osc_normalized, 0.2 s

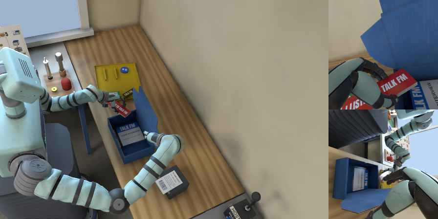R 543 -118 274, 34 33 -88, -70 72 0, 81, tips 13 -10 103, 18 89 104, 3 90 105. L 451 200 125, 31 -33 -89, -83 -56 -8, 41, tips 14 -13 104, 18 -64 105, 3 -69 105. Base. Camera 258 -706 1376, 27 54 -80, 95 -30 12

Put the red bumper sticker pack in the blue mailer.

[0.000, 0.000, 0.000, 0.000, 0.000, 0.000, -1.00, 0.000, 0.000, 0.000, 0.000, 0.000, 0.000, 0.000, 0.000, 0.000, 0.015, -0.253, -0.011, -0.004, 0.003, -0.216, 0.36, 0.000, 0.000, 0.000, 0.000, 0.000, 0.000, 0.000, 0.000, 0.000, 0.000, 0.000, 0.000]
